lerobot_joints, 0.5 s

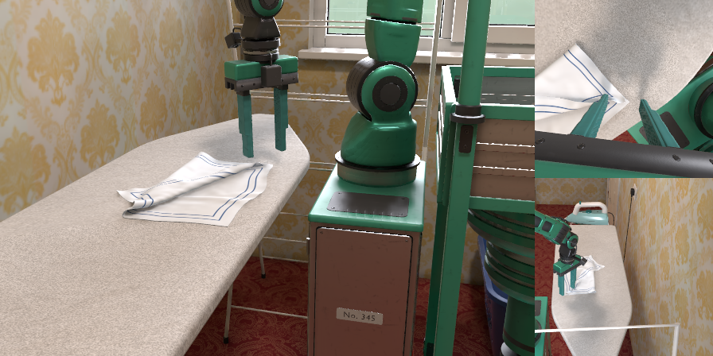R joints -21 -8 22 145 -3 44 -91, 454 135 877, -3 -4 -100, -70 -71 5, 60. Camera 172 1146 1171, 25 -91 -32, -96 -26 0
{"j1.pos": -21.0, "j2.pos": -7.6, "j3.pos": 22.0, "j4.pos": 144.7, "j5.pos": -2.7, "j6.pos": 44.5, "j7.pos": -90.7, "grip.pos": 47}

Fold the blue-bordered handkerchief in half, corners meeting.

{"j1.pos": -22.4, "j2.pos": -0.7, "j3.pos": 23.9, "j4.pos": 130.5, "j5.pos": 0.7, "j6.pos": 51.3, "j7.pos": -72.7, "grip.pos": 47}
